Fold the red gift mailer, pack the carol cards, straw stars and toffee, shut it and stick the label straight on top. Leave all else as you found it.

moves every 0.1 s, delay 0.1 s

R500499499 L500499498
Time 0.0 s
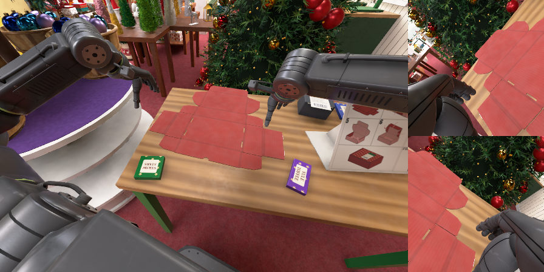C547 R553579346500600500542500591081t513490603i518589604m503590605r489590602l476588586e592523266 L454569356500600500458500409080t513510603i518411604m503410605r489410602l476412586e387552293 E525547

R500497499 L500496498
R501490499e500492501 L500490498e500489500
R501481498e500482501 L500481499e500479500
R501472498e500474500 L500472499e500471500
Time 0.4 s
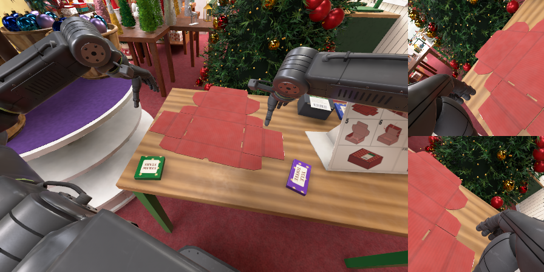C547 R553578346500600500542500591081t513490603i518589604m503590605r489590602l476588586e592523266 L454569356500600500458500409080t513510603i518411604m503410605r489410602l476412586e387553293 E525547

R500467498e499472500 L501467498e500464499
R500469499e499473500 L501469498e500466499
R501471499e499474501 L500471498e500469499
R501475499e500475501 L500475499e500475500
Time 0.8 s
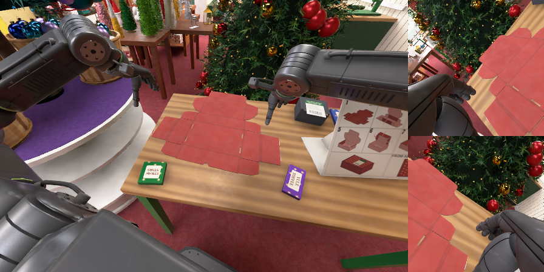C547 R553577346500600500542500591081t513490603i518589604m503590605r489590602l476588586e592523266 L454567356500600500458500409080t513510603i518411604m503410605r489410602l476412586e387551293 E525547

R501481499e500478502 L500481499e500482501
Le500490501
hold
R500499498 L500499498
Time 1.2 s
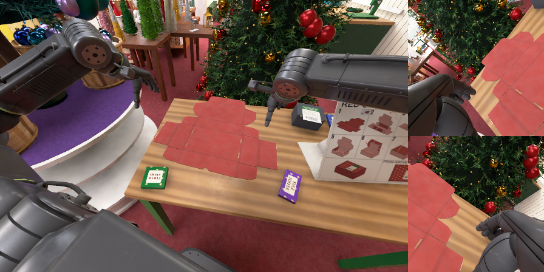C547 R553579346500600500542500591081t513490603i518589604m503590605r489590602l476588586e592523267 L454569356500600500458500409080t513510603i518411604m503410605r489410602l476412586e387553293 E525547

hold
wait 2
B499501502
B494509510
B486520523
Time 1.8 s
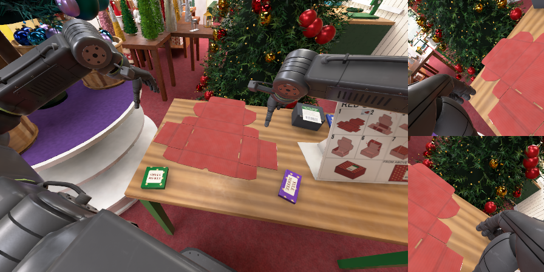C547 R552579346500600500542500591081t513490603i518589604m503590605r489590602l476588586e590523267 L453569356500600500458500409080t513510603i518411604m503410605r489410602l476412586e385553292 E525547

B477532537
B470541548
B466546554
B465547555
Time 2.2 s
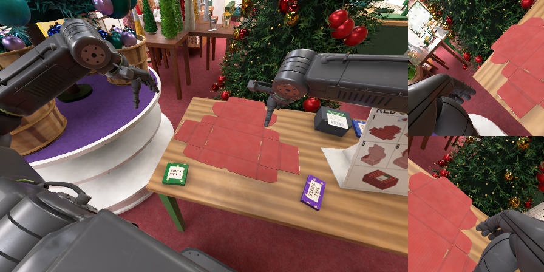C547 R552579345500600500542500591081t513490603i518589604m503590605r489590602l476588586e587523267 L453569355500600500458500409080t513510603i518411604m503410605r489410602l476412586e382554290 E525547

B467544552
B472538544
B480528533
B489516519
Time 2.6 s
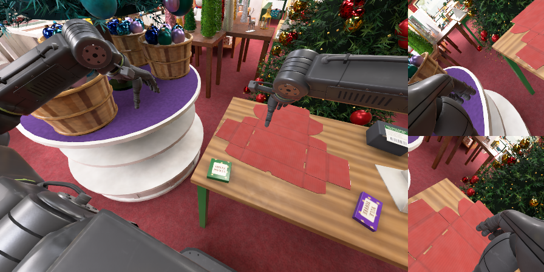C547 R553579345500600500542500591081t513490603i518589604m503590605r489590602l476588586e592523267 L454569356500600500458500409080t513510603i518411604m503410605r489410602l476412586e387552292 E525547

hold
hold
hold
hold
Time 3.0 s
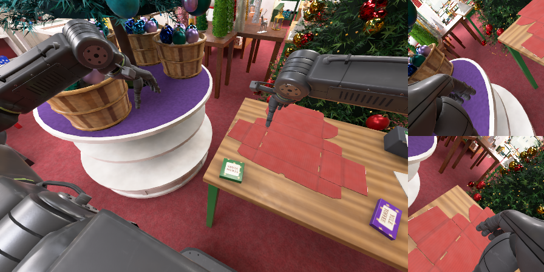C547 R553579346500600500542500591081t513490603i518589604m503590605r489590602l476588586e592523266 L454569356500600500458500409080t513510603i518411604m503410605r489410602l476412586e387552293 E525547

hold
hold
hold
hold
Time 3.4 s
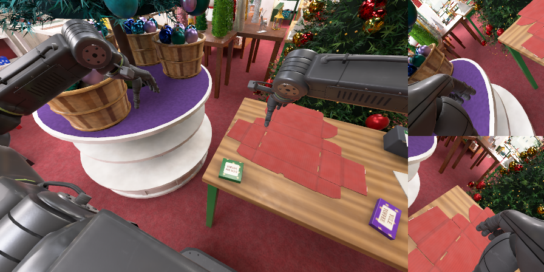C547 R553579346500600500542500591081t513490603i518589604m503590605r489590602l476588586e593523266 L454569356500600500458500409080t513510603i518411604m503410605r489410602l476412586e388553293 E525547

hold
hold
hold
E491501
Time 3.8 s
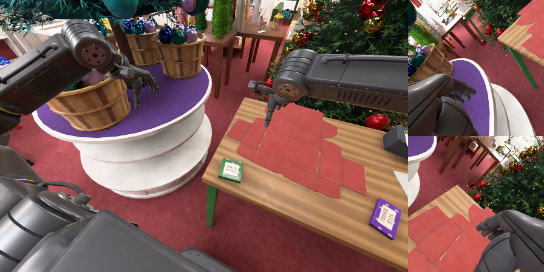C547 R553579346500600500542500591081t513490603i518589604m503590605r489590602l476588586e592523266 L454569356500600500458500409080t513510603i518411604m503410605r489410602l476412586e387553293 E525547

E467502
E436504
E411505
E405506
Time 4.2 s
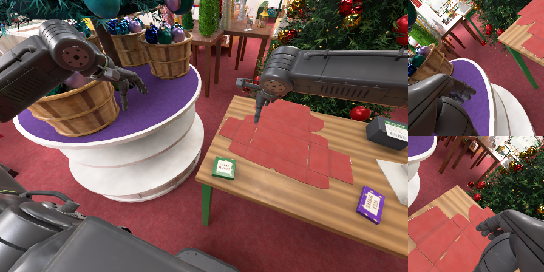C548 R534579353500600500527500596081t513490603i518589604m503590605r489590602l476588586e585523281 L434569347500600500473500404080t513510603i518411604m503410605r489410602l476412586e378553275 E516548

E422505
hold
hold
hold
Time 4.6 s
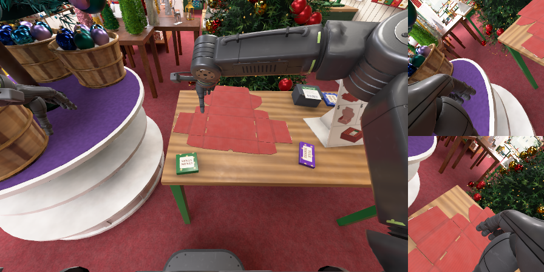C549 R494578357500600500497500600081t513490603i518589604m503590605r489590602l476588586e565522305 L401569322500600500503500400080t513510603i518411604m503410605r489410602l476412586e370552236 E498549

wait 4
Ri500501500
Rt500495498i500506497m500503498r500501500
Rt499488494i500513493m500510495r500506497l500503498
Rt500483490i500517489m500515491r500513492l500506496
